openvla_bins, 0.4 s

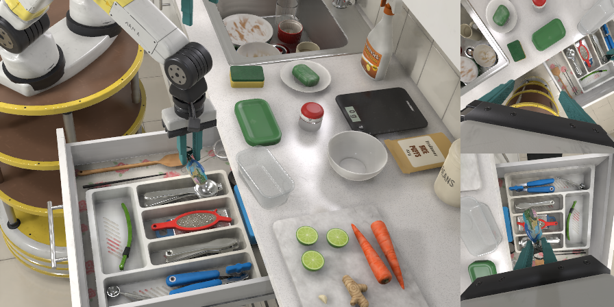R -94 6 1385, -4 70 72, -92 26 -30, 22. L -73 -360 1487, -6 69 72, -50 60 -62, 110. Camera 1254, 6 -69 -72

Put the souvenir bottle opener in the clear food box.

205 127 139 126 123 119 0 128 128 128 128 128 128 255
